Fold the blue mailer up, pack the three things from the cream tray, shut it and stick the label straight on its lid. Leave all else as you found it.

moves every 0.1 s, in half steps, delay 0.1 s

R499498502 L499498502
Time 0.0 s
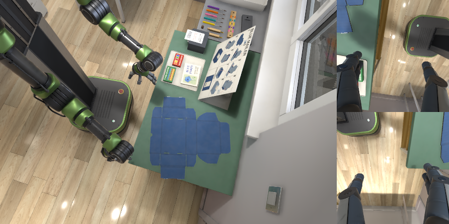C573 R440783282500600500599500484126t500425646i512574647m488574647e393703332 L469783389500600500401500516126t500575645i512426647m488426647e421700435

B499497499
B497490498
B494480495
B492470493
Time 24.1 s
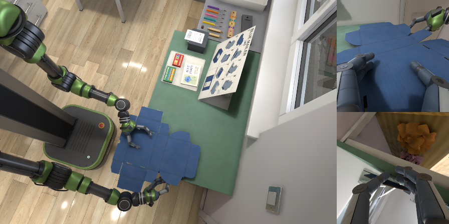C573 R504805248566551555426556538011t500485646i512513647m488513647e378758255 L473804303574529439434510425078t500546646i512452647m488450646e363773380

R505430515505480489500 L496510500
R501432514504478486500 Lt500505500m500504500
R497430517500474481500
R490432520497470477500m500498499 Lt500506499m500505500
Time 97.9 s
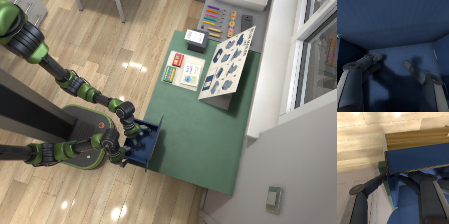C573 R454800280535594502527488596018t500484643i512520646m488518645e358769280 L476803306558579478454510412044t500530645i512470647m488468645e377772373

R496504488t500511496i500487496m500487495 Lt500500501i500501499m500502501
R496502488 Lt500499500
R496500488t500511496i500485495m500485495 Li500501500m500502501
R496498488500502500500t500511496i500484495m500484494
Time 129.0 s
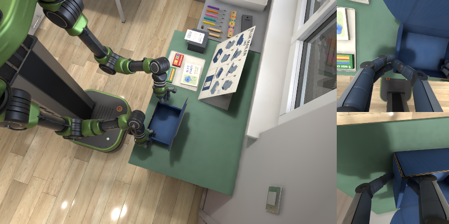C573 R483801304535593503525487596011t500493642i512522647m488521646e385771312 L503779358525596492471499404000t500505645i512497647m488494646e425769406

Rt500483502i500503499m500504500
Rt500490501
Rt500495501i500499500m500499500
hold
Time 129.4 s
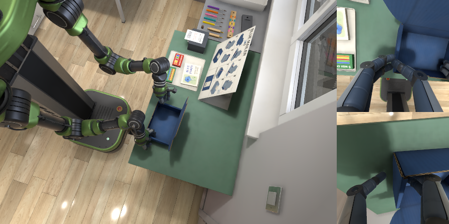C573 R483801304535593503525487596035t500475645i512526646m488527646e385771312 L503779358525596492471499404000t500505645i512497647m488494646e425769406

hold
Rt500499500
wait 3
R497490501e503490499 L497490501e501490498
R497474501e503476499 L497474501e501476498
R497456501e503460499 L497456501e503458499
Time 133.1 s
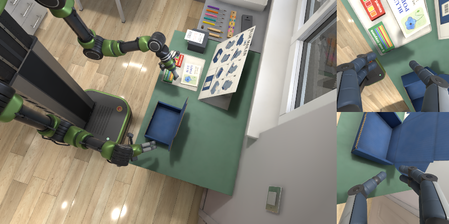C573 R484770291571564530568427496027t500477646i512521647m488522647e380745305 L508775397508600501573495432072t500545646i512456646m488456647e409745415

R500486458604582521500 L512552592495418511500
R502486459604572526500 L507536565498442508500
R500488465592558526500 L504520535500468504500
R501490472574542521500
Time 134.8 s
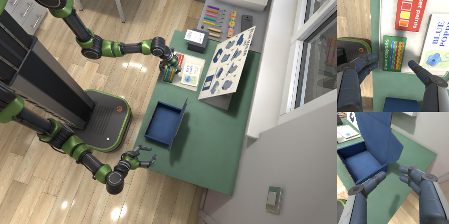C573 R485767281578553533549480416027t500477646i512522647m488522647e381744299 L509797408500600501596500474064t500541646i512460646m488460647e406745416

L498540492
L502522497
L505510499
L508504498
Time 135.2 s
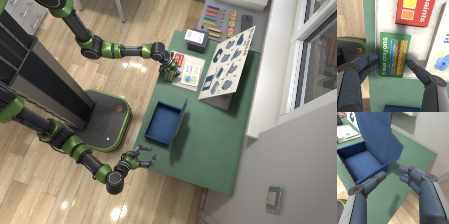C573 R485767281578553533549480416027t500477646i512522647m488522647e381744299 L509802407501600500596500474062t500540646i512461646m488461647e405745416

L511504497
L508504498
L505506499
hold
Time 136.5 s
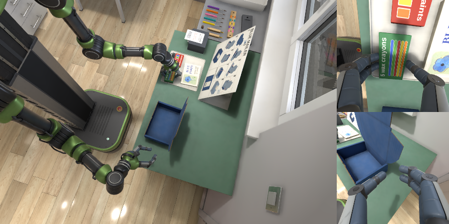C573 R485767281578553533549479416027t500477646i512522647m488522647e381744299 L511803407500600500596500474054t500535645i512464646m488464646e407745416

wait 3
L499494502
L499484502
L499462502
L497434501
L497416501
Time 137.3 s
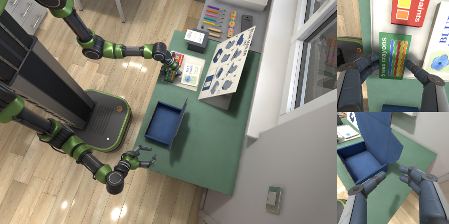C573 R485767281578553533549480416027t500477646i512522647m488522647e381744299 L511799407501600500596499474053t500535645i512464647m488464646e407745416

L498408499
L500420500
L500444500
L499468502
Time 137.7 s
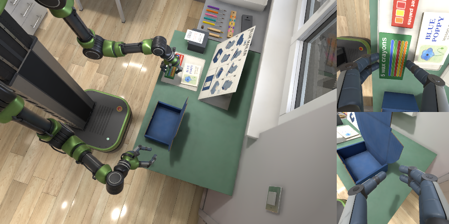C573 R485767281578553533549480416027t500477646i512522647m488522647e381744299 L511787406501600500596499474053t500535645i512464647m488464646e408745416

hold
hold
hold
hold
L497498486500508500500
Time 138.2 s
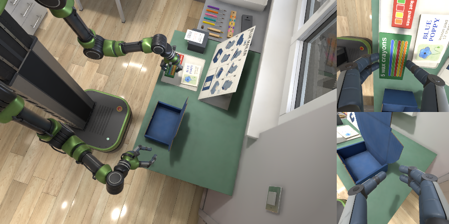C573 R485767281578553533549480416027t500477646i512522647m488522647e381744299 L511785407501600500596499474053t500535645i512464647m488464646e409745416

L494496471501520498500
L489496444502540497500
L485494421503558495500
L483494401504572493500
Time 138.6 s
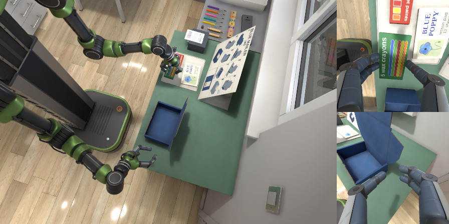C573 R485767281578553533549479416027t500477646i512522647m488522647e381744299 L510784402502600501593499462053t500535645i512464647m488464646e408745415

L482494388504582493500
L480494383504590493500
L480494383504592493500
L480494383505594491500
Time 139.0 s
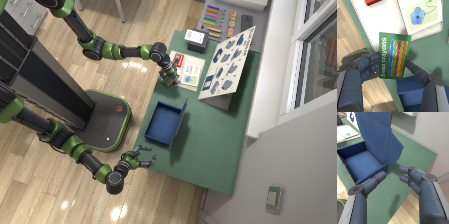C573 R485767281578553533549479416027t500477646i512522647m488522647e381744299 L508784387505600502572498431053t500535645i512464647m488464646e409745414

L478494382502594492500
L480494380502594492500
L480494380502594492500
L480494383504592493500
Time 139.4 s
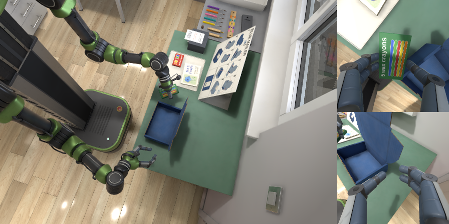C573 R485767281578553533549479416027t500477646i512522647m488522647e381744299 L505783366511599501523498403053t500535645i512465647m488464646e415744410

L480494383504588493500
L480492383503574495500
L480494383503560495500
L480502387502538497500
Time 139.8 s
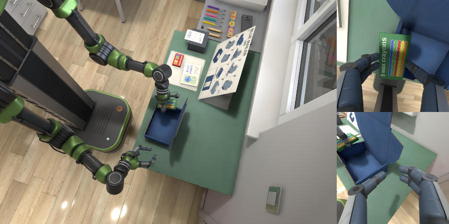C573 R485767281578553533549480416027t500477646i512522647m488522647e381744299 L502782347515599498478501402053t500535645i512465647m488464646e423741403

L481512393501522498500
L485530413
L487548436
L492566463
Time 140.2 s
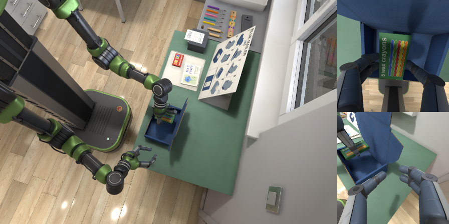C573 R485767281578553533549480416027t500477646i512522647m488522647e381744299 L500784332515599497466503406053t500535645i512465647m488464646e426739398

L494574482
L498568496
L497558501
L499542502
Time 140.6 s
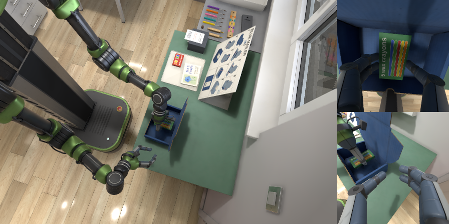C573 R485767281578553533549480416027t500477646i512522647m488522647e381744299 L499796328515599497465502406053t500535645i512465647m488464646e426739396

L499530502
L499516502498500499500
L499508502
hold
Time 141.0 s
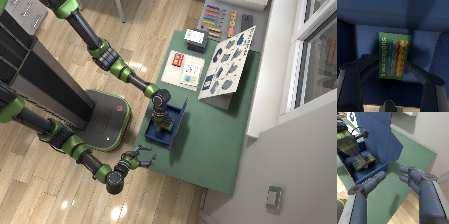C573 R485767281578553533549480416027t500477646i512522647m488522647e381744299 L499801328515599497465502406053t500535645i512465647m488464646e427739396

L499500502
hold
hold
Lt500495500i500505500m500504500
Lt500501500i500501500m500501500
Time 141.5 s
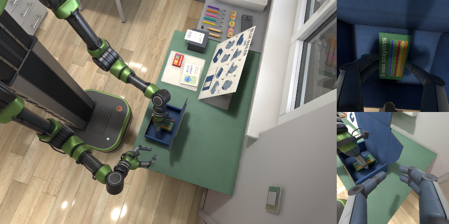C573 R485767281578553533549480416027t500477646i512522647m488522647e381744299 L499801328515599496465502406054t500535645i512464647m488464646e426739396

Lt500501500i500499500m500498500
Lt500502500i500497500m500497500
Lt500503500i500496500m500496500
Lt500503500i500496500m500496500
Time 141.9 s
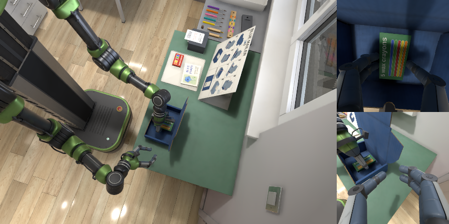C573 R485767281578553533549480416027t500477646i512522647m488522647e381744299 L499801328515599496465502406058t500537645i512462647m488462647e426739396

Lt500504500m500498500
Li500499500
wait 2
L499496502
L499492502
L499478502
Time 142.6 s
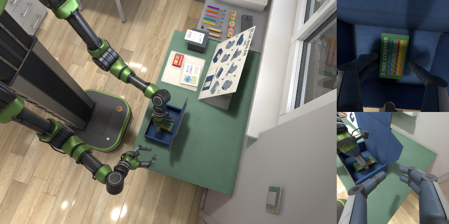C573 R485767281578553533549480416027t500477646i512522647m488522647e381744299 L499801328515599496465502406065t500541645i512460647m488460647e426739396

L499456502
L498430503t500508500i500492500m500492500
L499408509t500517500i500483500m500483500
L505406526t500517500i500483500m500483500
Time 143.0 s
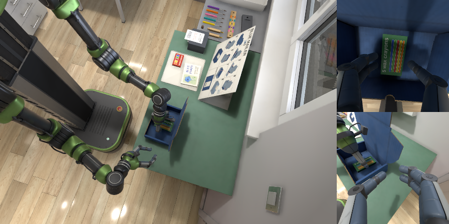C573 R485767281578553533549480416027t500477646i512522647m488522647e381744299 L499794328516599496465502406071t500545645i512456647m488456647e426739396

L513418552t500511500
L521444585501500503500
L529470614
L534488636501498505500
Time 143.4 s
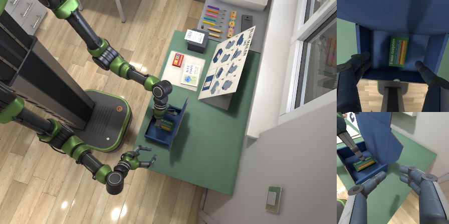C573 R485767281578553533549480416027t500477646i512522647m488522647e381744299 L501783334515599496465502406099t500559646i512442647m488443647e426740398

L537500647501498505500
L538502649503496507500
L538502649503496507500
L538502649503496507500
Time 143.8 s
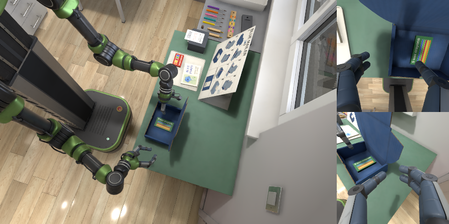C573 R485767281578553533549480416027t500477646i512522647m488522647e381744299 L507782355513599496466501406100t500559646i512442647m488442647e426741405

L538502649502498508500
L538502649500498507500
L539502650501498505500
L538504649503496507500
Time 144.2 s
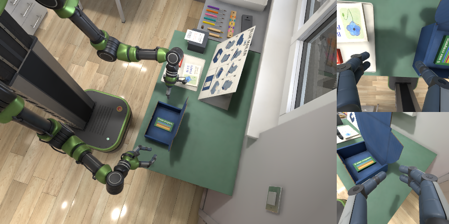C573 R485767281578553533549480416027t500477646i512522647m488522647e381744299 L514782381508600497468500405100t500559646i512442647m488442647e431740412

L538502649503496507500
L538502649503494507500
L538502649502492501500
L537502647502490497500
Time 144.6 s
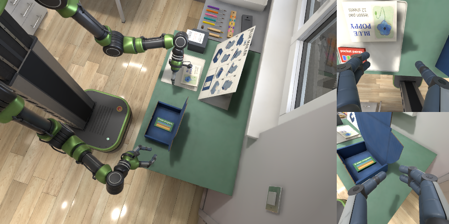C573 R485767281578553533549480416027t500477646i512522647m488522647e381744299 L520783404505600498470500405100t500559646i512442647m488442647e437737419

L536502644503488495500
L531502629505490496500
L524500606504492498500
L516500573504494498500
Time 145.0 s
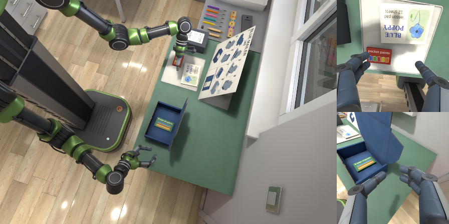C573 R485767281578553533549479416027t500477646i512522647m488522647e381744299 L525784424507600499475501403100t500559646i512442647m488442647e441735425

L508498540
L503498518
hold
hold
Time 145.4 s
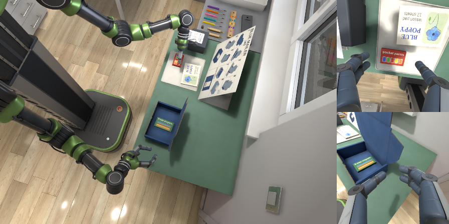C573 R485767281578553533549479416027t500477646i512522647m488522647e381744299 L528784433508600501477502403100t500559646i512442647m488442647e444733428

hold
L493512500499502502500
L487528502500504504500
L479552504499506509500
